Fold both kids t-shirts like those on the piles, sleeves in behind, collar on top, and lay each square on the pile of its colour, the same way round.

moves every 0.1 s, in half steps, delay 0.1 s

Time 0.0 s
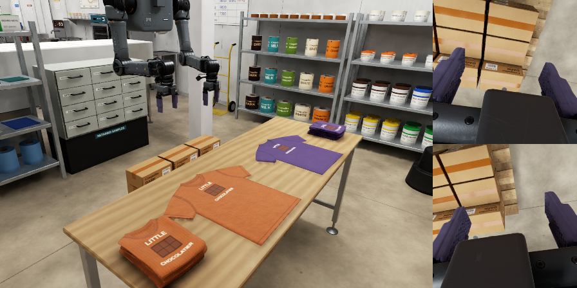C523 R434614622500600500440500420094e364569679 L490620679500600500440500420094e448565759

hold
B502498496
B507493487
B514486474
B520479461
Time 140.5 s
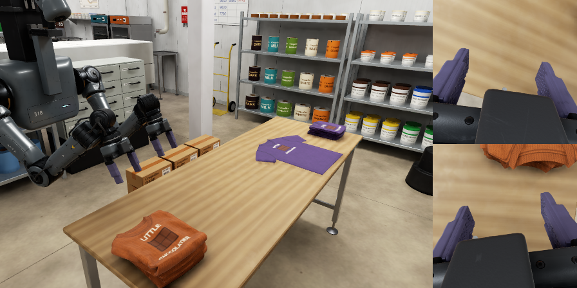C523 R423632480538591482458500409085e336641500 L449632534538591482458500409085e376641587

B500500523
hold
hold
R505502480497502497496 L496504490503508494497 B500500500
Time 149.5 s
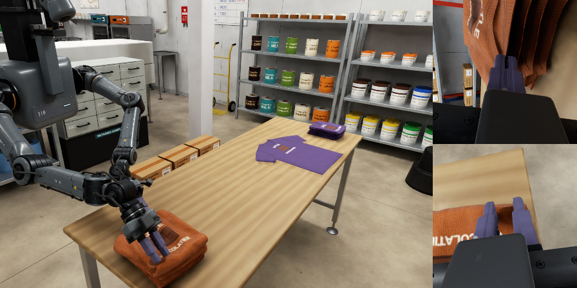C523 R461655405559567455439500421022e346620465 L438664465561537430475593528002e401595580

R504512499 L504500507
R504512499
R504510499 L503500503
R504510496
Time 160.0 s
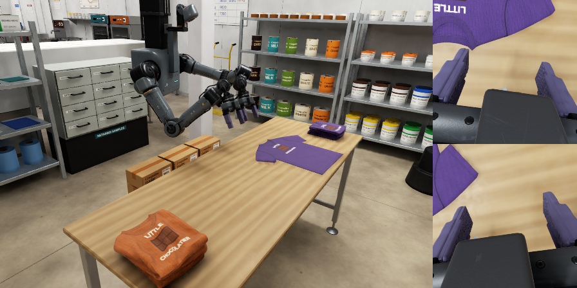C523 R528631615535588469435499424090e443644638 L552638663535587464429499429085e517596757

B522536557
B521534554
B518528544
R496500496 B511517528
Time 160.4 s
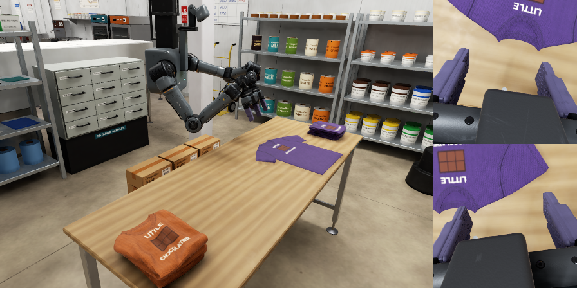C523 R558631650540588476448500414090e469644656 L574637701541587471442500419085e523596786

B504506510
hold
hold
L501500501500500500500
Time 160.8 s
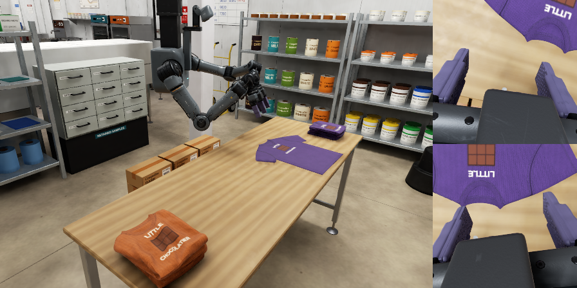C523 R565631661541588477453499412090e477644662 L578637712542587473446500416085e524596796

hold
hold
hold
hold
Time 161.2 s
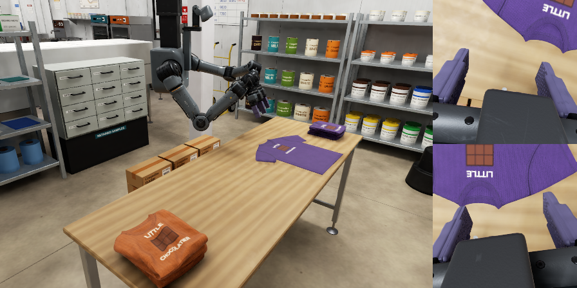C523 R565631661541588478453500412090e476644662 L578637712542587473446500416085e524596795

hold
hold
L500500497
L504500487499502499500
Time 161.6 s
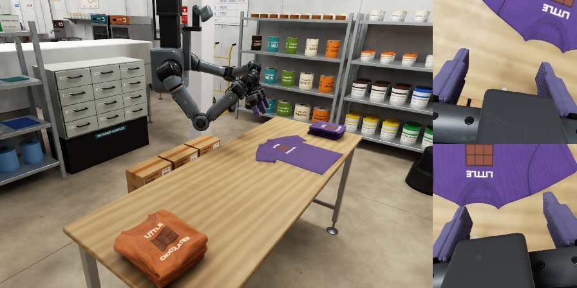C523 R565631660541588478453500412090e476644662 L578637712542587473446500416085e524596795

L509498473494506497500e497510492
L516498460489510495500e493524485
L523498447489512492500e491528478
L529498442487512490500e490530470
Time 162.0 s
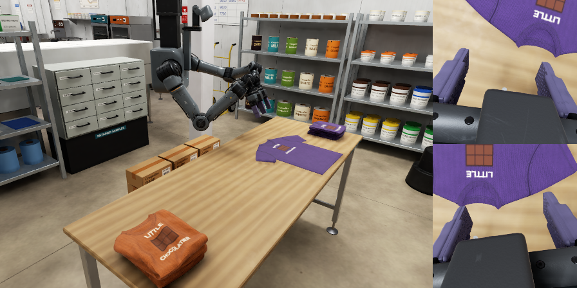C523 R565631660541588478453500412090e476644662 L581637706542585467442497419085e523599793

L536500440486510489500e484540468
L539506446487508487500e480544466
L542514454490506487500e478544465
L545526465494504489500e474546464
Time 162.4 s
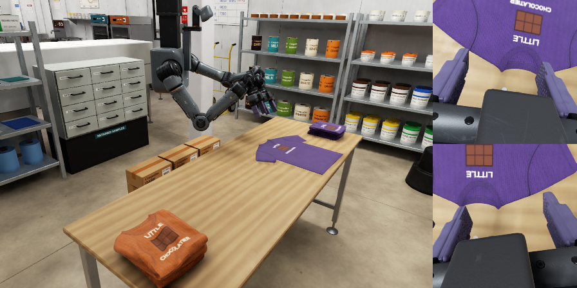C523 R565631660541588478453500412090e476644662 L588638693545578456435494424085e520606785

L542538477497500492500e471544464
L537550488500498494500e470542465
L530560498503498497500e470540468
L518568504506496500500e470536471
